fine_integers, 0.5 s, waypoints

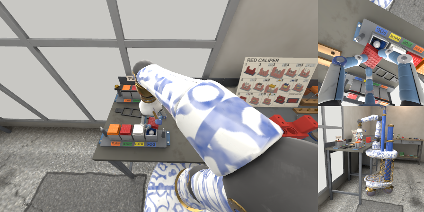R 299 180 998, -1 -5 -100, 14 99 -5, 36, tips 0 -18 142, 29 11 145, -27 9 145. Base. Head 0 50. Camera 17 151 1440, 64 0 -77, 0 -100 0
29945,18033,99769,-2150,-31241,749,3593,0,-1785,14167,2920,1075,14501,-2746,913,14510,0,0,0,24,8742

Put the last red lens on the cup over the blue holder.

27531,18981,97207,-425,-31255,743,2073,0,-1750,14196,1324,750,13990,-1255,696,14028,-12,-23,-2,26,8742
